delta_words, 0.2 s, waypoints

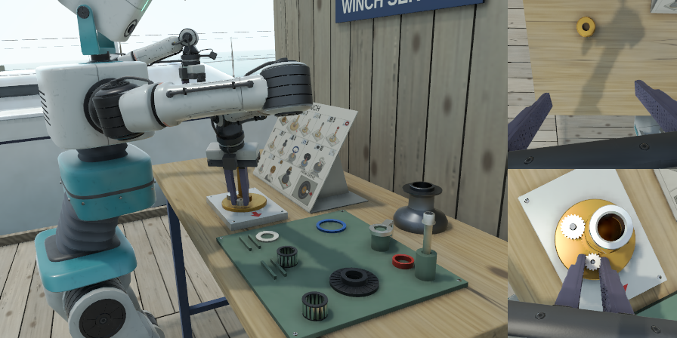R -58 392 1045, 6 97 25, 98 0 -22, 22. L -226 210 1511, 0 100 0, 51 0 -86, 128. Base. Camera 429, -1 28 96, 100 5 0

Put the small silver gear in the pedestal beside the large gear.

R down 2 open 11 B500500500
